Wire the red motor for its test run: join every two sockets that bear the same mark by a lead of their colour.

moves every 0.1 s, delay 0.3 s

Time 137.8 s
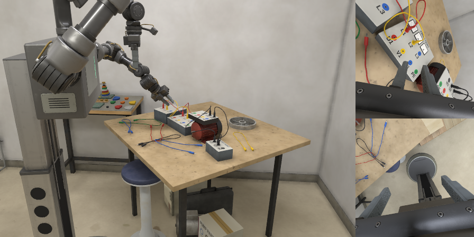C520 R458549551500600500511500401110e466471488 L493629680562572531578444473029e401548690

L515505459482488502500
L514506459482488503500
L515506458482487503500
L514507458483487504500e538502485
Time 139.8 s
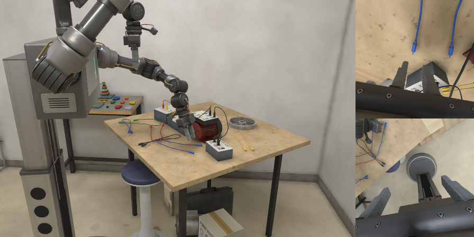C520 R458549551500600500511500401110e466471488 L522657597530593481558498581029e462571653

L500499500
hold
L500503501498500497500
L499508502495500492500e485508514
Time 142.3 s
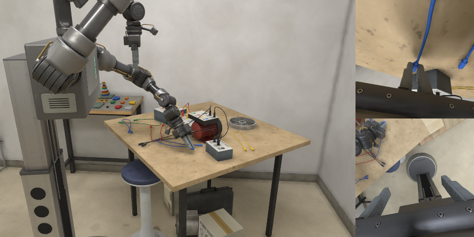C520 R458549551500600500511500401110e466471488 L521666598550580466557499582010e447582662

L463464534499502490500
L463470539502501490500
L465476545505500490500
L466481549508499490500
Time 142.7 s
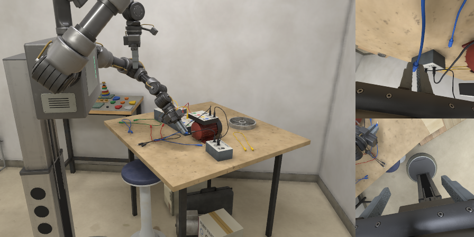C520 R458549551500600500511500401110e466471488 L512646605558571460560496580010e432571677

L468485553511498490500
L469489555514497491500
L470493556517496493500
L472496553520496494500
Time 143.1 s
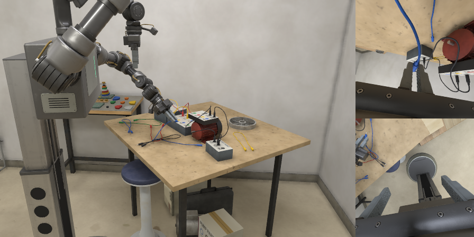C520 R458549551500600500511500401110e466471488 L498636622567565464559484579010e411562687

L474497551521497496500
L476498548521497498500
L478498545521497499500
L480498543521496500500
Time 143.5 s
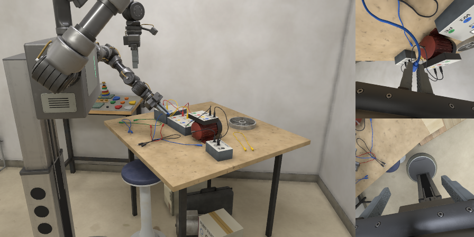C520 R458549551500600500511500401110e466471488 L486633643575564481553461576010e394552690

L482497541521496501500
L483495541521496502500
L483493539521496503500
L484492539521496503500
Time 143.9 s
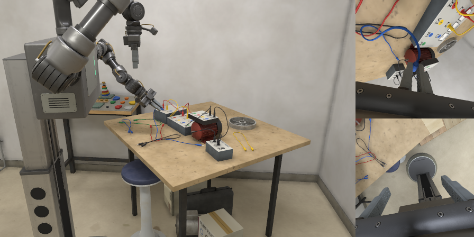C520 R458549551500600500511500401110e466471488 L477632661576565502549440563010e385545691

L485490538521496504500e490495499
L486488538521496504500
L487486537521496505500
L487486537521495506500
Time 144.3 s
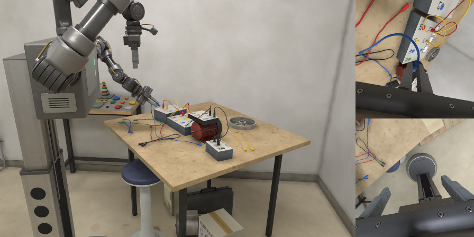C520 R458549551500600500511500401110e466471488 L470629676573564524549426547010e381541690

L488484537520495506500
L489481536520495506500
L489479535520495507500
L489477535520494507500
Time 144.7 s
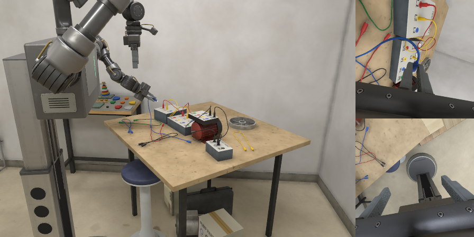C520 R458549551500600500511500401110e466471488 L464625691567559545552419528010e378539690

L490476535519493508500
L490474535519493508500
L490471536519493509500
L490470535518494509500
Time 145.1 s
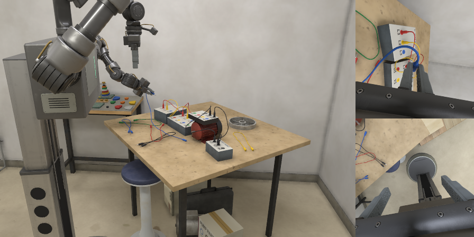C520 R458549551500600500511500401110e466471488 L460617705558550564559420510010e377537689

L490469536518493510500
L489469535517493510500
L489469535517492511500
L488468536517492511500
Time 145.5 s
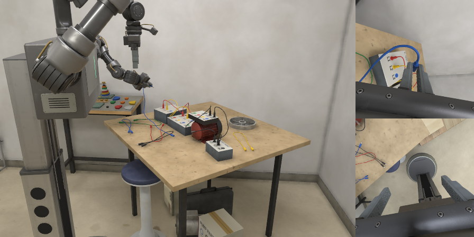C520 R458549551500600500511500401110e466471488 L456606719546539580568426496010e375535689

L488468536516491511500
L494471534515492512500
L506477528513492513500
L514490517510494512500e522519505
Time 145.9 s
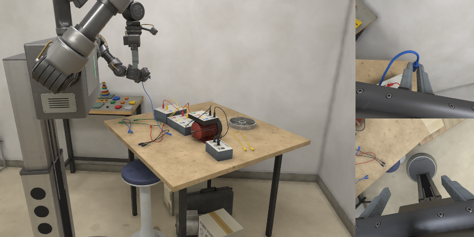C520 R458549551500600500511500401110e466471488 L451595733533525591578439488010e375534689

L515502504505496509500e522521504
L513512495500499506500e516519502
L512513492499500504500e515513501
L512513490498500504500e512511501
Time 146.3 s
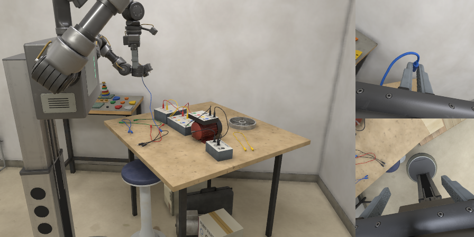C520 R458549551500600500511500401110e466471488 L452586743520513597589455488010e380536690

L511517488498499505500e511507501
L516519487498498506500e509510500
L521526483497497508500e511524499
L527530478496496509500e515543496
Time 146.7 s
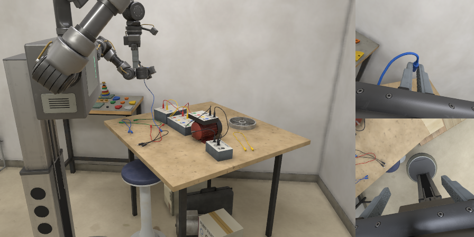C520 R458549551500600500511500401110e466471488 L456591741518515597592462489010e386542691

L535533476494493509500e527561492
L540534476493490509500
L547530477490487507500
L547526480488486506500
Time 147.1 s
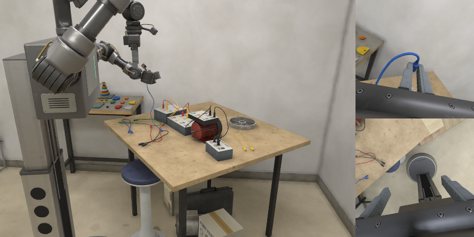C520 R458549551500600500511500401110e466471488 L464599735512520597595470494010e390551690

L544524484486486505500
L538523488486487505500
L524516493490492503500
hold
